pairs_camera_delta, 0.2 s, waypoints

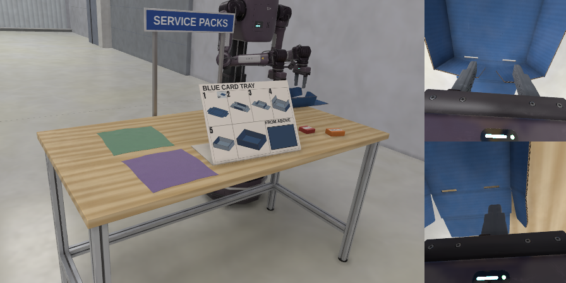R 366 -291 1964, -7 93 37, 49 36 -80, 0. L 558 -359 2137, -1 91 41, -49 -36 79, 60. Base. Camera 533, 7 -93 -37

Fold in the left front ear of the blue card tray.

R: position x=+4 y=+11 z=-24 rotation rx=-0.1 ry=-0.1 rz=+0.1 | L: position x=-18 y=+15 z=-12 rotation rx=-0.5 ry=-0.3 rz=+0.7 | base forward=+0 left=+0 turn_left=+0.0
